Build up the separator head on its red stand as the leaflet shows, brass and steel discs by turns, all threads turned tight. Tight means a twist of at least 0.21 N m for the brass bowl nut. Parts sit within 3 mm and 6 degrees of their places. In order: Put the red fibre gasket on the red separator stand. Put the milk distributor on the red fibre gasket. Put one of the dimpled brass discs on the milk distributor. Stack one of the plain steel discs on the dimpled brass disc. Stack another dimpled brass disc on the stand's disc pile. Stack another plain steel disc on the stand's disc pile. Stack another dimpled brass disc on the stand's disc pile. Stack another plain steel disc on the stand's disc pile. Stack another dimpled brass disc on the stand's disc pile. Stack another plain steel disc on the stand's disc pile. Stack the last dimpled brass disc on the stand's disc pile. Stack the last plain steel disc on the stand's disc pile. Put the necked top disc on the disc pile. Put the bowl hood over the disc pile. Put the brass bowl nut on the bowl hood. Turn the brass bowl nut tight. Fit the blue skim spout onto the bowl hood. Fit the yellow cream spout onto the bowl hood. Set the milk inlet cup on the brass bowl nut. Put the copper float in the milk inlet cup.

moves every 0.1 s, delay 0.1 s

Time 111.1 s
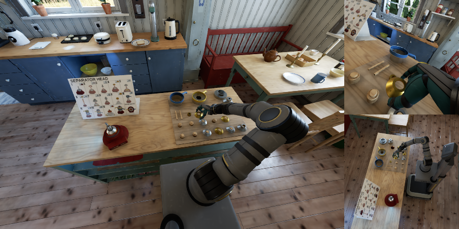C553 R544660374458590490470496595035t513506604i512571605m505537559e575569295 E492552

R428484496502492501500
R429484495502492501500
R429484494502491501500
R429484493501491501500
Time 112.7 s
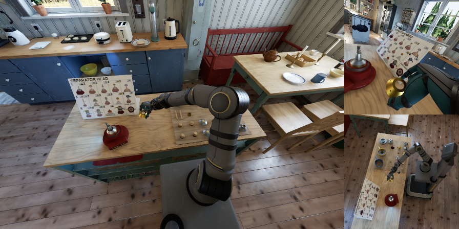C553 R455642361461590481438490578035t513506604i512571605m505537559e538561307 E492552

R431490478501491501500
R431491477501492501500
R432492475502492501500
R433495475502492501500
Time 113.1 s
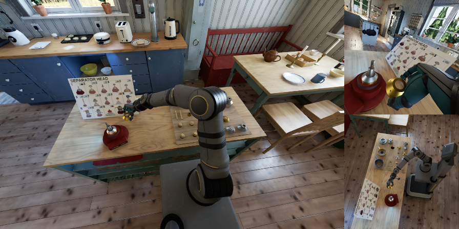C553 R430639353462590478430488571035t513506604i512571605m505537559e524563308 E492552

R437498475502493501500
R447502478501494501500
R460507483501495501500
R477514490
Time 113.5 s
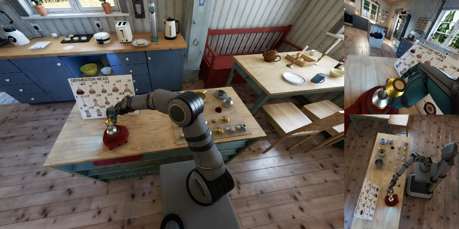C553 R409638345463590476425486564035t513506604i512571605m505537559e509567306 E492552

R489522495
R497529499
R500532500
R501525501
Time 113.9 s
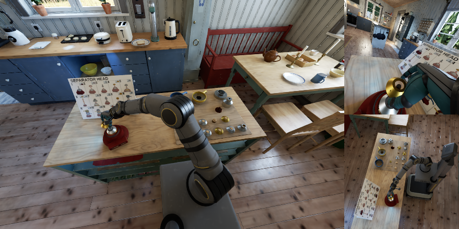C553 R403643342464590475423486562035t513506604i512571605m505537559e504572307 E492552

hold
hold
R502500500
hold
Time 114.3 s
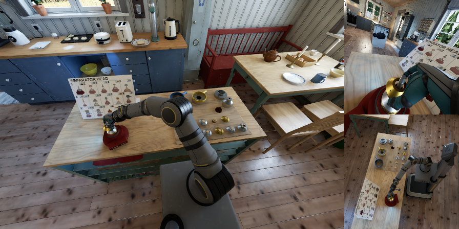C552 R408650347463590476423486563035t513506604i512571605m505537559e509575315 E492552

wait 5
R502499501
hold
hold
hold
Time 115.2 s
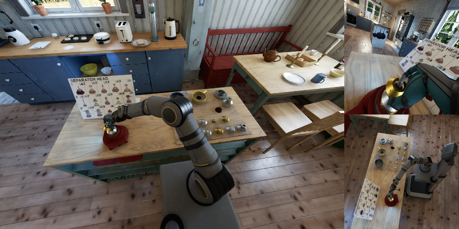C553 R403650342463590475423486562035t513506604i512571605m505537559e504575311 E492552

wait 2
R502500499501500501500
hold
R502501499
R501501500
R501502501
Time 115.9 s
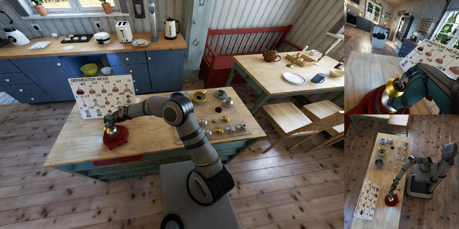C553 R403651342463590476423484562035t513506604i512571605m505537559e505575311 E492552

R500502501
R500502502
R500502501
R500503501499500500500
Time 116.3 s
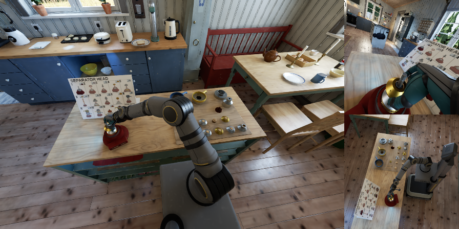C553 R403652342463590476423484562035t513506604i512571605m505537559e505576312 E492552

R501506501497500497500
R501509501495500494500
R501513500493500492500e478503485
R500514500493500491500e478506486
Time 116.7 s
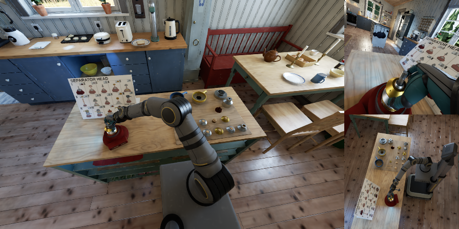C553 R403654342465590474423488562035t513506604i512571605m505537559e503577311 E492552

R500513500e483507491
R501511500497500496500
R501508500
hold
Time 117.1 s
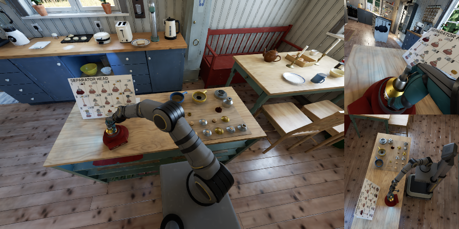C552 R404654342472591468422498563035t513506604i512571605m505537559e498575307 E492552

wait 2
Rt500502500i500498500
Rt500501500i500499500
Rt500499500i500501500
Rt500498500i500502500
Rt500498500i500502500
Rt500497500i500503500
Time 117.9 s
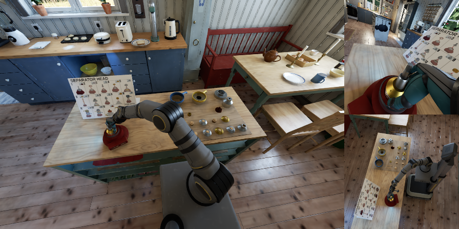C552 R404655342473591468422499563038t512504604i512573605m505537559e498575308 E492552

Rt500496500i500505500m500500501
Rm500500502
Rm500500502
Rm500500502
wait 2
R501498501
R502492501
R503485501
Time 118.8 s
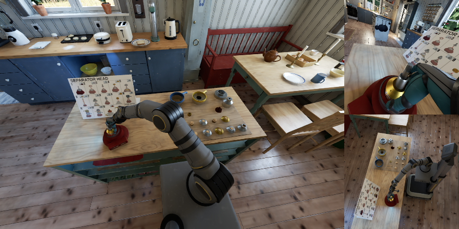C552 R404655342473591468422499563044t512500604i512578605m505536562e498575308 E492552

R510482501
R519484503
R535488507500501500500
R550491510
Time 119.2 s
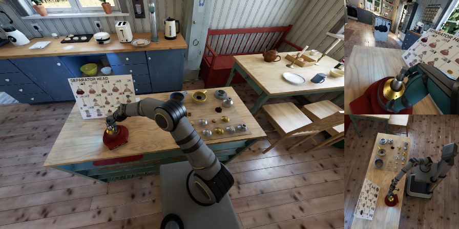C552 R408650342473591468422499563044t512500604i512578605m505536562e500572307 E492552

R562494512500501500500
R568497513500501500500
R570500513500501500500
R571502513
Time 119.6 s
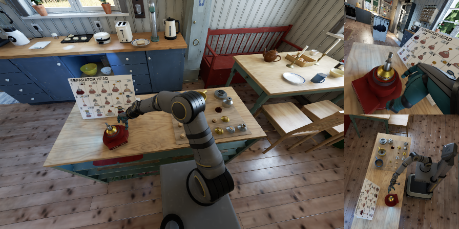C552 R426649346472591469423498564044t512500604i512578605m505536562e513565310 E492552

R572504513499501500500
R572504514
R572505514499501500500
R571505514
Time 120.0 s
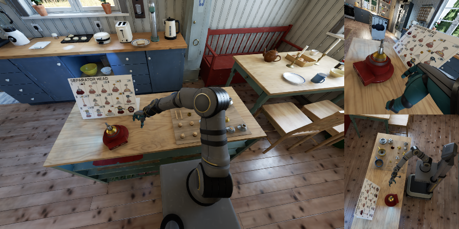C552 R449650351471591469424498565044t512500604i512578605m505536562e531561312 E492552

R571506513500501500500
R571507513500501500500
R571507513
R570507513499501500500e529499490
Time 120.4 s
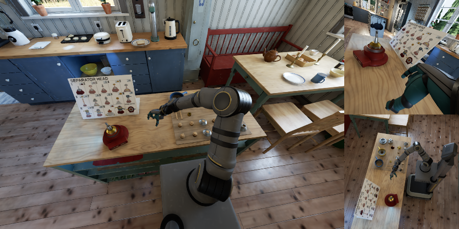C552 R472652355471591470425498566044t512500604i512578605m505536562e546561310 E492552

R570507513499501499500
R570508514499502499500
R570508514
R570508514500501500500
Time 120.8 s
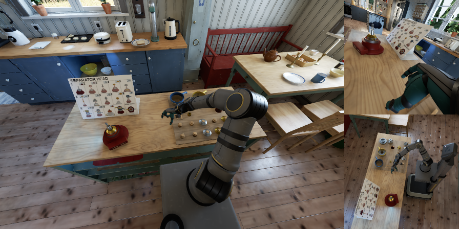C552 R494654360471591470426498567044t512500604i512578605m505536562e555561307 E492552

R570508513500501500500
R570509513
R570509513500502500500
R570509513
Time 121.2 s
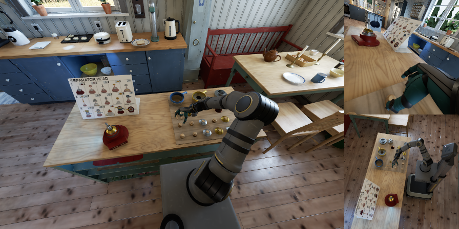C552 R516657364470591470427498568044t512500604i512578605m505536562e563563305 E492552

R570509513
R570509513
R570510513500501499500
R568510513500502499500
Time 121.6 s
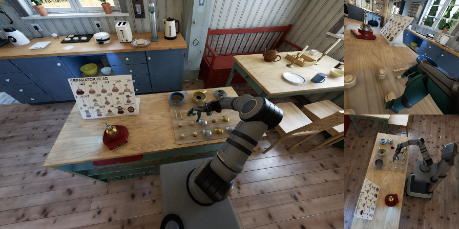C552 R539660369469591471428498569044t512500604i512578605m505536562e570569306 E492552

R562509512
R552508510
R535505506
hold
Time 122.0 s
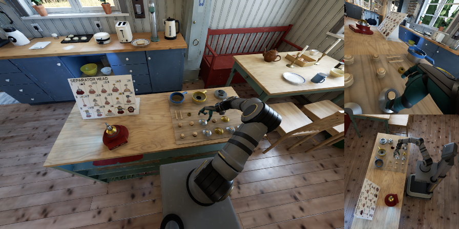C552 R558663372469591471429498570044t512500604i512578605m505536562e576576307 E492552

hold
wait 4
R499500500
R498500500
hold
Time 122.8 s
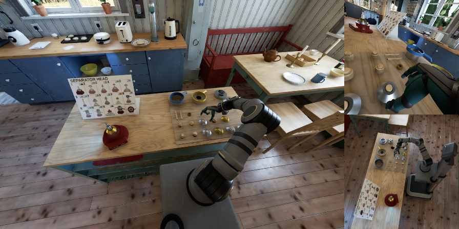C552 R561663373470591471429498570044t512500604i512578605m505536562e577579308 E492552

hold
hold
hold
R496505496
R493509492
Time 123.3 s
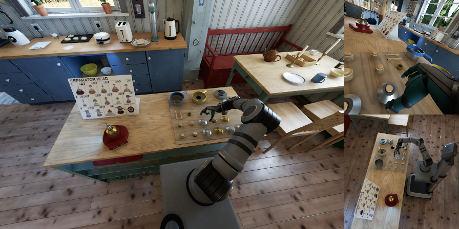C552 R561663373470591471429498570044t512500604i512578605m505536562e577578308 E492552

R491514490499500500500
R492516492
R495519495
R497519498
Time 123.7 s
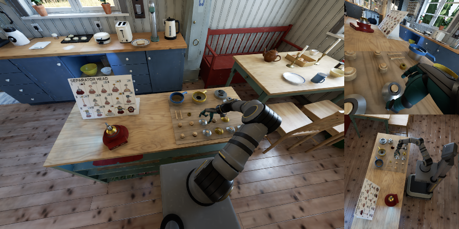C552 R559667370470591471429499570044t512500604i512578605m505536562e577578307 E492552

R499515499
hold
hold
hold
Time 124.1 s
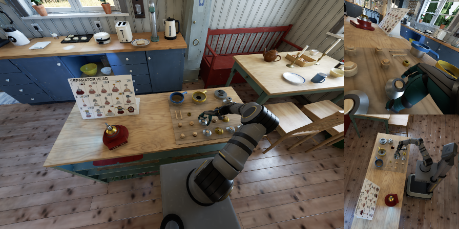C552 R558672369470591471429499570044t512500604i512578605m505536562e578581308 E492552

hold
Rt500506500i500495500
hold
Rt500506500i500495500
Rt500505500i500495500
Rt500504500i500495500
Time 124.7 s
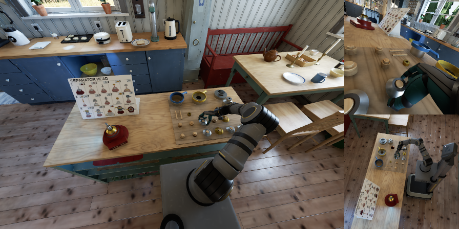C552 R558672369470591471429499570035t512507604i512572605m505536562e578581309 E492552

Rt501501500i501498500
Ri501497500m500500499
Rt500502500m500500498
Rt499504500i500496500
Rm500500498
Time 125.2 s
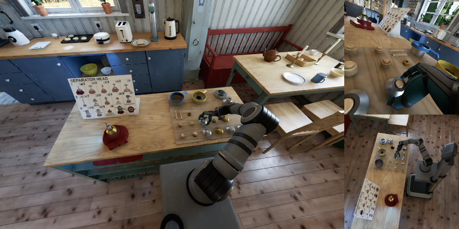C552 R558672369470591471429499570035t513506604i513571605m505537561e578581309 E492552

hold
hold
R500491500
R499482500
R494477499500500501500t501503500
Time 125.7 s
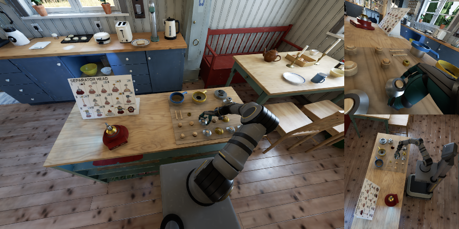C552 R558672369470591471429499570035t512506604i512571605m505537559e578581308 E492552

R487478498
R471479495
R457478493501499501500
R443477491
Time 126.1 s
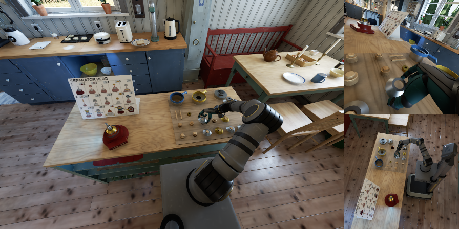C552 R554665369469590471429499570035t513506604i512571605m505537559e576576306 E492552

R436477489501499502500
R432478488501499502500
R431479488501498502500
R430480488501498502500
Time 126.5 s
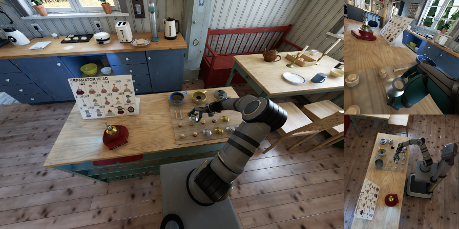C552 R535658366468590472428497570035t513506604i512571605m505537559e570566303 E492552

R430481488
R430481488501499502500
R430481487501499502500
R430482487
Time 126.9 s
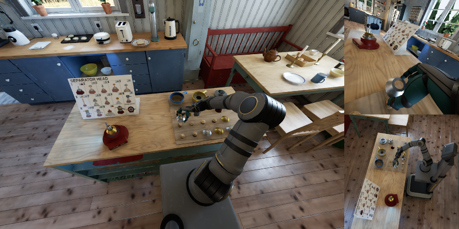C552 R513651362467590472427495568035t513506604i512571605m505537559e563560302 E492552

R430482488501498502500
R430483488
R430483488502498502500
R430484488
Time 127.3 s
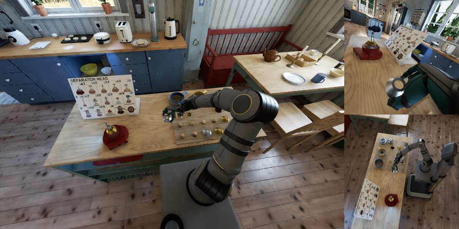C552 R490645358466590472426493567035t513506604i512571605m505537559e555557302 E492552

R430484488502499502500
R429484488
R429485488502499502500
R429485488
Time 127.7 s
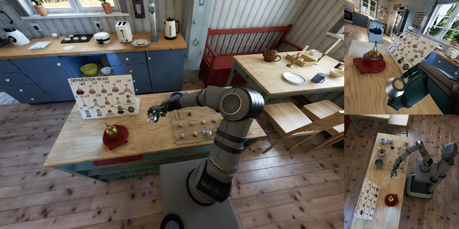C552 R467641354466590473425491566035t513506604i512571605m505537559e547556304 E492552

R429486488502499502500
R429487487501498502500
R429488487501498502500
R429489488501499502500
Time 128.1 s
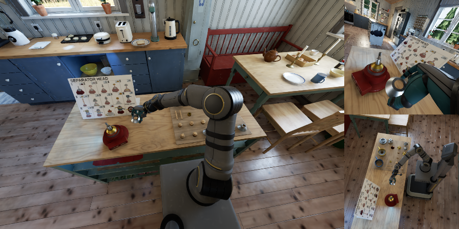C552 R444636349465590474425489565035t513506604i512571605m505537559e534556306 E492552

R429490488502499502500
R430492489
R433495489502499502500
R444501491
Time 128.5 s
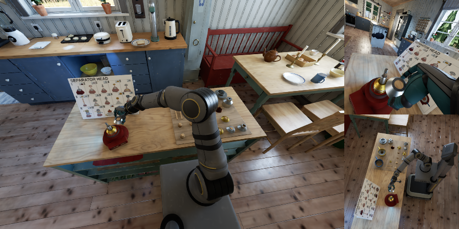C552 R424633346464590474424487563035t513506604i512571605m505537559e518559306 E492552

R458506493
R476515497501500501500
R489522499
R497530500
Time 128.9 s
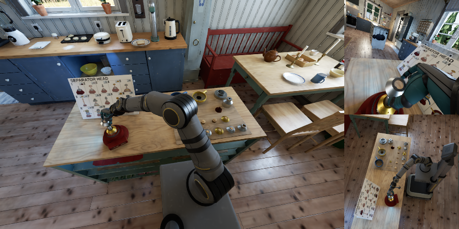C552 R405634342463589475423486562035t513506604i512571605m505537559e506564305 E492552

R500533501
R501525500
hold
hold
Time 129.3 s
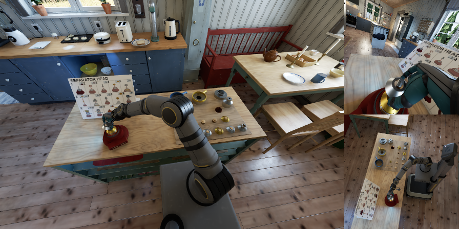C552 R404644342462589475423485562035t513506604i512571605m505537559e505570309 E492552

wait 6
R502499501
hold
hold
hold
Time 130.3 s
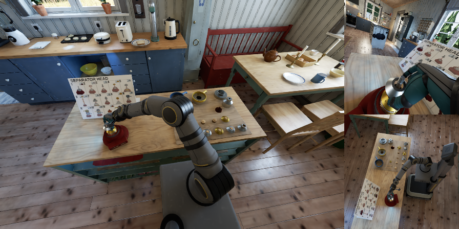C552 R404645342462589475423485562035t513506604i512571605m505537559e506571310 E492552

hold
R502500500501500500500
R503501500
R503503500
R502504500
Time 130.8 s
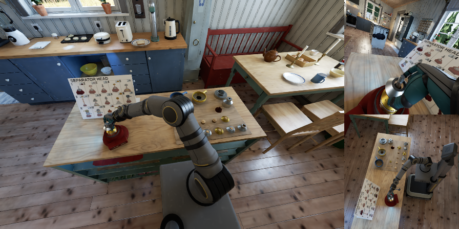C552 R404645342462589476423485562035t513506604i512571605m505537559e506570310 E492552

R501505500
R501504500
R501503501
R500502501
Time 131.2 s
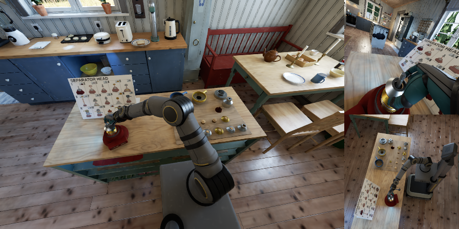C552 R405647342462590476423484562035t513506604i512571605m505537559e506571311 E492552

R500502501
R500503501499500499500
R501506501497500497500
R501508501495500494500
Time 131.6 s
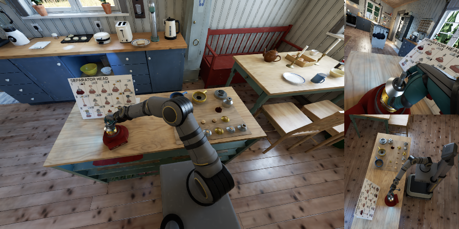C552 R404648342463590476423485562035t513506604i512571605m505537559e506572311 E492552

R501511500493500492500
R500512500493500491500
R501511500495500493500
R501510500
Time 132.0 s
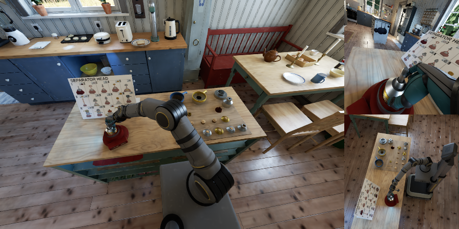C552 R405652342471590469422496563035t513506604i512571605m505537559e500573308 E492552

hold
hold
hold
hold
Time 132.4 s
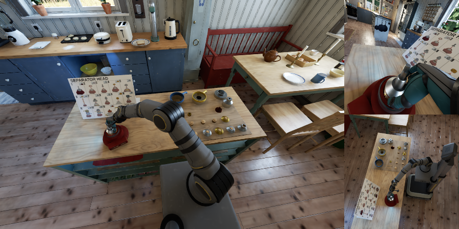C552 R405654342473591468422499563035t513506604i512571605m505537559e498574307 E492552

Rt500502500i500498500
Rt500499500i500499500
Ri500501500
Rt500498500i500502500
Rt500498500i500503500
Rt500497500i500503500
Rt500496500i500505500m500500501
Rm500500502
Rm500500502
